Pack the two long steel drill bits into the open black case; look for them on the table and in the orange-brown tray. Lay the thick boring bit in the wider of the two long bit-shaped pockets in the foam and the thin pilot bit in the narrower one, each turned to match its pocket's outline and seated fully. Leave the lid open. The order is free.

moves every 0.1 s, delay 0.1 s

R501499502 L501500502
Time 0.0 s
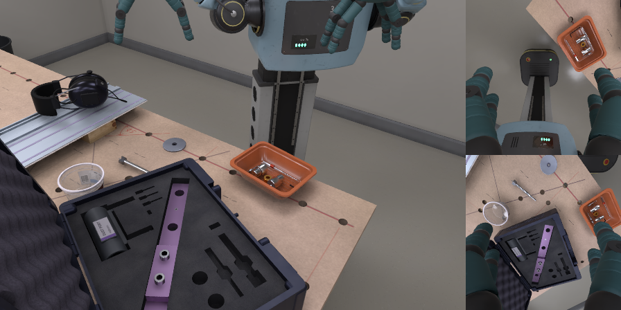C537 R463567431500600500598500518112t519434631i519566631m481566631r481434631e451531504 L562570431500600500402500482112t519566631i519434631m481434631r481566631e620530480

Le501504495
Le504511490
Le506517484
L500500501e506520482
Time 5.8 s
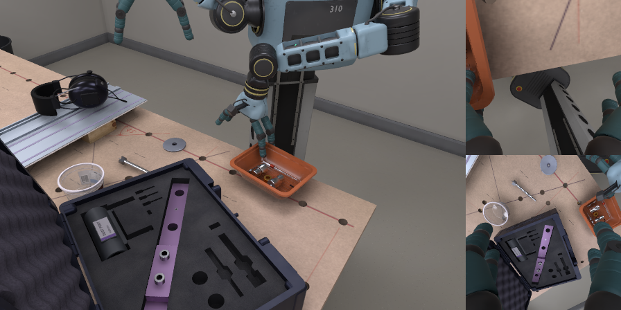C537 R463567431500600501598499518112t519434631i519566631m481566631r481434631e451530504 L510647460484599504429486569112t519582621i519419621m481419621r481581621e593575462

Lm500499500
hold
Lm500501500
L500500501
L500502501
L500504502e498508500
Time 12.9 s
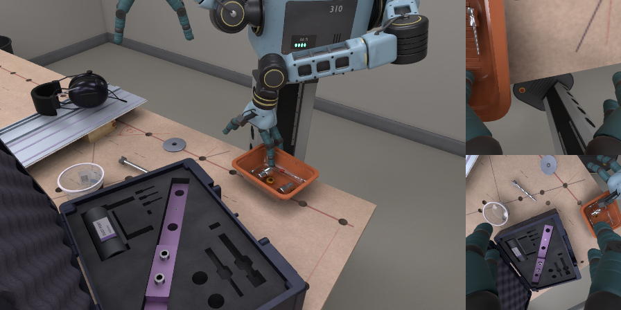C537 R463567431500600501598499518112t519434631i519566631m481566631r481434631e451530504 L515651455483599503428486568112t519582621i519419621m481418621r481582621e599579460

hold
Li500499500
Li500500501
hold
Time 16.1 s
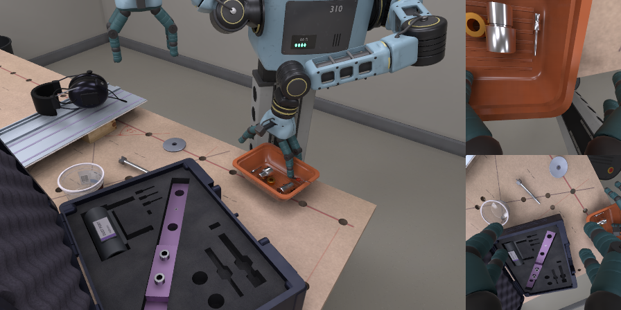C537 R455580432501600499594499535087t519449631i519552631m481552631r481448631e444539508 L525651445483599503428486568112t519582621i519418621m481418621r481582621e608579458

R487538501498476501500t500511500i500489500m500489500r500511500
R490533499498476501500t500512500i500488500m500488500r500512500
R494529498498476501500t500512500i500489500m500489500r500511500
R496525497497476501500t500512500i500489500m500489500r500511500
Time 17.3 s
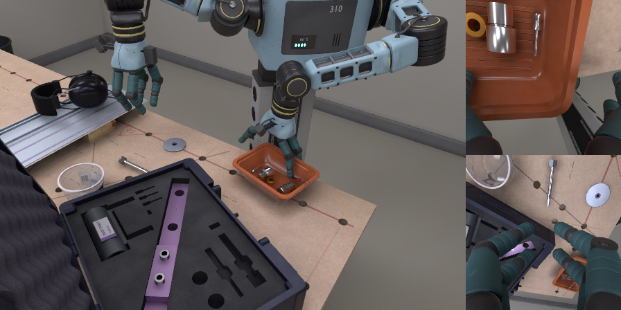C537 R453604427503600493539506592021t519483631i519519631m481519631r481481631e436554507 L525651445483599503428486568112t519582621i519419621m481418621r481582621e608579458

R514509491497477502500i500499500m500499500r500501500
R514507491497477502500
R516506491497476502500
R517505491497476502500
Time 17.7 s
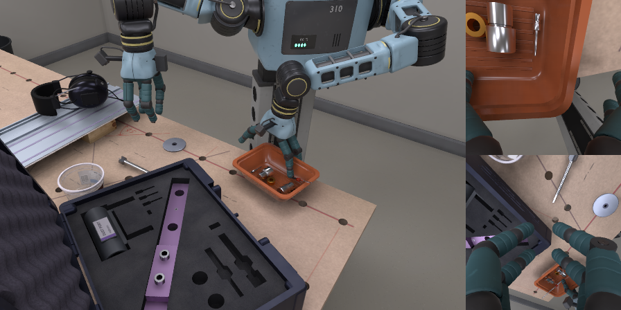C537 R457607424503599490512509599020t519482631i519518631m481518631r481482631e435557503 L525651445483599503428486568112t519582621i519418621m481418621r481582621e608579458

R519504490497476502500
R520504490497476502500
R521503490496476502500 Li500499499
R522503490496477502500
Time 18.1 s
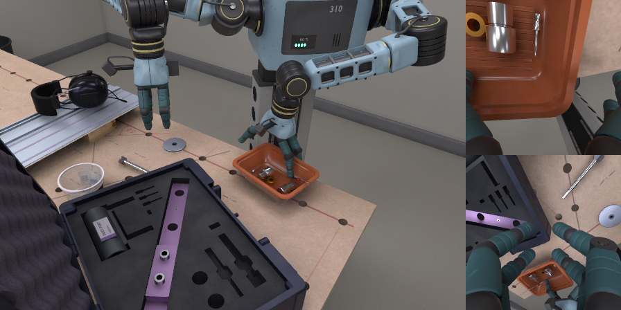C537 R463609420504599488484512598020t519482631i519518631m481518631r481482631e433562498 L525651445483599503428486568112t519582621i519418621m481418621r481582621e608579458

R523502490496477502500
R524501489497477503500
R525501489497476503500
R526501489497476503500e508560463
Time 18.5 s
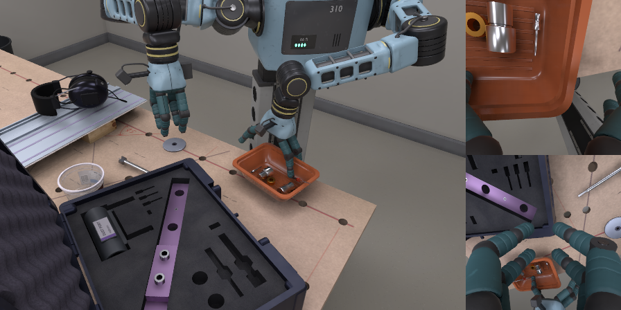C537 R471610416505599485457515589020t519482631i519518631m481518631r481482631e433570491 L525651445483599503428486568112t519582621i519417621m481418621r481582621e608579458

R527501489496477503500
R529500490496477503500 Li500501500
R531499490496477504500e516521470
R531499490496476504500e514511475
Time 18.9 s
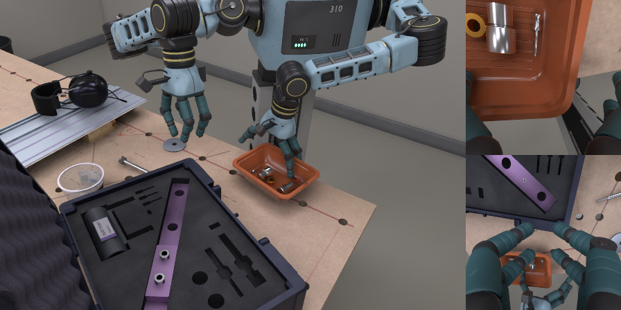C537 R479610411506598483434517573020t519482631i519518631m481518631r481482631e436587479 L525651445483599503428486568112t519582621i519418621m481418621r481582621e608579458

R532498490496476504500e512502478 Li500499500
R533499490497476504500e514503477
R534499490496477504500e515499476
R535499491496477504500e516501477
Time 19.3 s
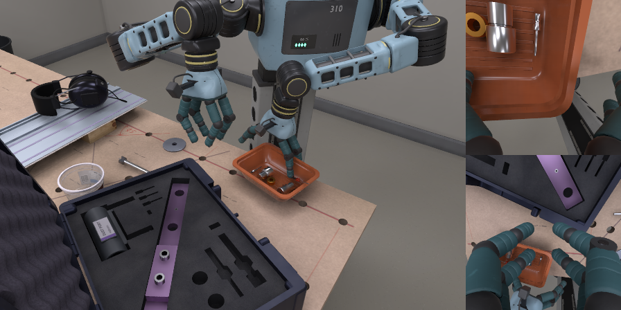C537 R490610408506598481415515551020t519482631i519518631m481518631r481482631e441590471 L525651445483599503428486568112t519582621i519418621m481418621r481582621e608578458

R536499491496477504500e516498478
R538499492496477504500e517499478
R540500493496477504500
R541501493496477504500e520500478
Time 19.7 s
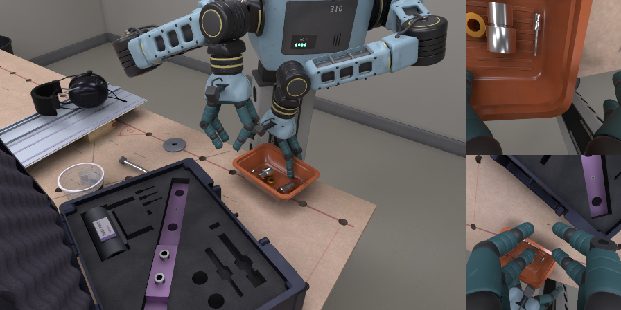C537 R504610404506597478403511523020t519482631i519518631m481518631r481482631e448590461 L525651445484599503428486568112t519582621i519418621m481418621r481582621e608579458

R542502494496476505500e522498478
R544504495496476505500e524498478 Li500500499
R546506498496477505500
R549509500496477505500
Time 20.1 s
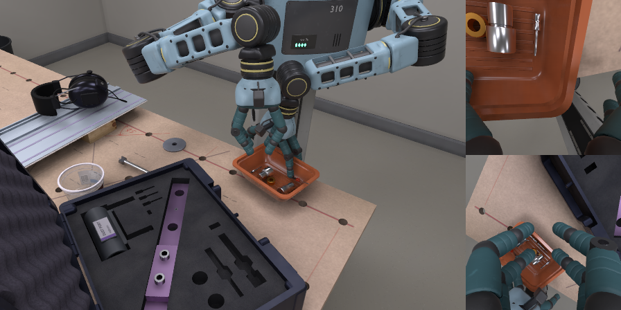C537 R516611401507597476400507498020t519482631i519518631m481518631r481482631e454590455 L525651445484599503428486568112t519582621i519418621m481418621r481582621e608578458

R552514504496479504500
R553520508496481504500
R549525513497487502500 Li500498499
R543529516
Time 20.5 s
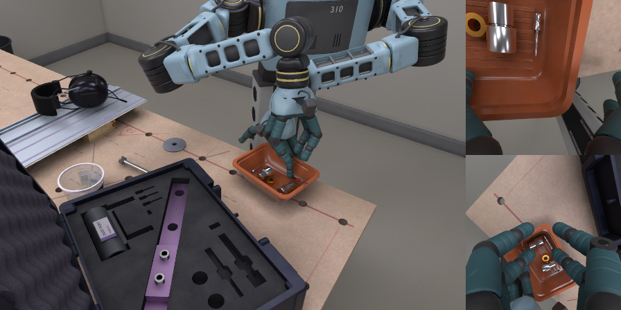C537 R533617402507596474403500474020t519482631i519518631m481518631r481482631e464592448 L526651445484599503428486568112t519582621i519419621m481418621r481582621e608579458

R532528517
R522524516 Li500498499
R513515511500500500500
hold
